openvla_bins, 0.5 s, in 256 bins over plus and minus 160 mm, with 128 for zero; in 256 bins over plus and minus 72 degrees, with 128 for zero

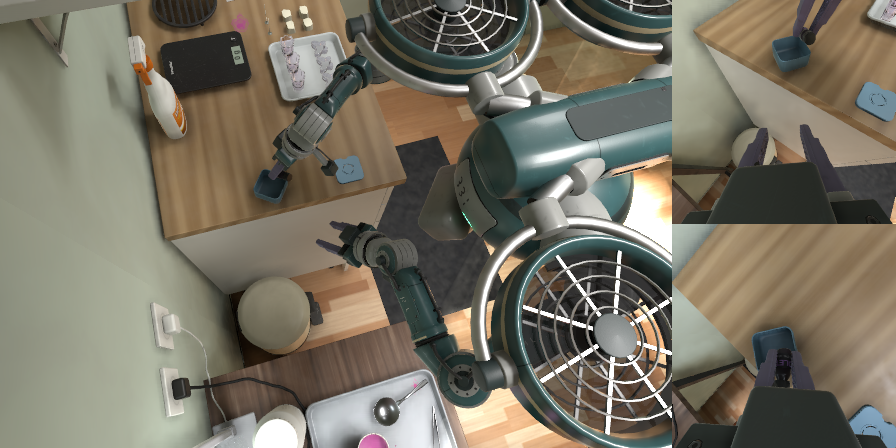R -134 -121 977, -41 27 87, 57 -67 47, 17. L -16 23 941, -54 -16 83, 59 -77 24, 40. Camera 954, 5 -35 -94

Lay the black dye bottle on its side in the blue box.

108 137 133 161 97 118 0 128 128 128 128 128 128 128
